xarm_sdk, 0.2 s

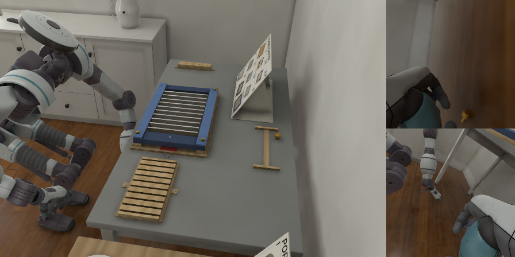R 336 -453 591, 0 0 -100, 47 88 0, 29, tips 24 24 134, 24 93 136, 9 55 93. L 591 246 43, 41 53 -74, -80 60 -2, 13, tips 24 -35 133, 26 -82 135, 9 -54 93. Base. Camera 1044 -1325 1736, -13 80 -59, 99 17 0
right.set_servo_cartesian([336.2, -452.8, 590.6, -179.9, -0.1, 151.8])
right.set_gripper_position(210)
right.move_thumb(24.0, 23.8, 133.7)
right.move_index(24.4, 92.6, 135.5)
right.move_middle(8.6, 54.6, 93.0)
left.set_servo_cartesian([590.7, 246.1, 43.1, -178.2, 41.9, -125.4])
left.set_gripper_position(91)
left.move_thumb(24.0, -35.0, 133.4)
left.move_index(25.8, -81.9, 135.0)
left.move_middle(8.7, -54.3, 93.0)
base.move(0.0, 0.0, 0.0)

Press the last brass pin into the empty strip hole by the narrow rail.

right.set_servo_cartesian([336.2, -452.8, 590.5, -179.9, -0.1, 151.8])
right.set_gripper_position(211)
right.move_thumb(24.0, 23.9, 133.7)
right.move_index(24.5, 93.6, 135.5)
right.move_middle(8.6, 54.4, 92.3)
left.set_servo_cartesian([590.1, 245.1, 25.1, -177.7, 42.1, -125.3])
left.set_gripper_position(88)
left.move_thumb(24.1, -34.9, 133.4)
left.move_index(25.4, -81.3, 134.9)
left.move_middle(8.7, -54.3, 93.1)
base.move(0.1, 0.0, 0.0)
